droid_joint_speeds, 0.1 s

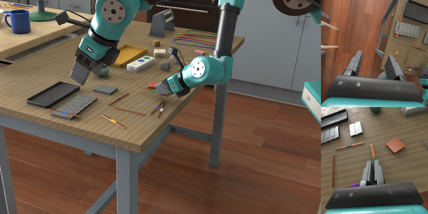R joints -14 57 115 -122 65 -25, 690 -89 839, 70 -46 -54, -55 -84 0, 6. L joints -5 54 53 -13 49 166, 877 250 1024, 43 -17 -89, -35 -94 1, 60. Camera 711 1123 1370, -1 -90 -44, -100 0 4

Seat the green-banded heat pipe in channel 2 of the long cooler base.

[-0.08, 0.08, -0.58, 0.11, -0.32, -0.53, 1.00, 0.00, 0.00, 0.01, 0.00, 0.00, 0.00, 0.37]
